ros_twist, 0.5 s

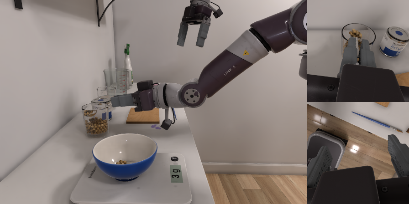R 504 -235 278, 22 14 -97, 56 -83 1, 94. L 734 -18 118, 94 -28 -19, -29 -96 0, 8. Camera 606 557 285, 4 -96 -28, -100 -4 0

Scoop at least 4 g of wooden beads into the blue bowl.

right_twist: {linear: {x: 0.000, y: 0.000, z: 0.000}, angular: {x: 0.00, y: 0.00, z: 0.00}}
right_gripper: {position: 0.094}
left_twist: {linear: {x: -0.030, y: 0.006, z: 0.006}, angular: {x: 0.10, y: -0.28, z: -0.03}}
left_gripper: {position: 0.000}
